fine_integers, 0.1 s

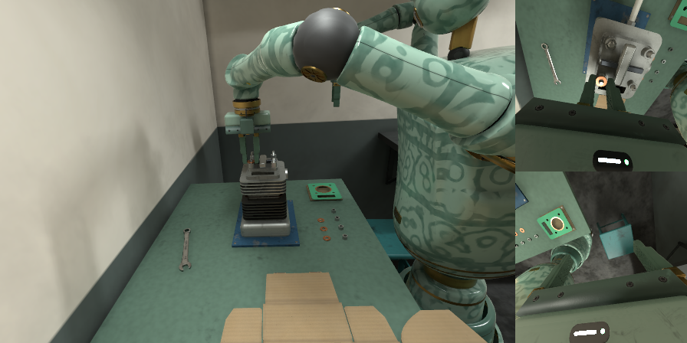R 301 -412 297, 0 0 -100, 0 -100 0, 110. L 541 24 219, 0 0 -100, -99 -15 0, 20. Base. Camera 380 678 458, 20 -90 -38, -98 -19 -6
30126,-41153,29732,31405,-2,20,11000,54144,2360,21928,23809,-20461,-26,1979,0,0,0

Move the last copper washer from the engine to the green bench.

30111,-41160,29734,31406,-2,21,11000,54089,2313,22982,23815,-20461,-14,0,2,3,2
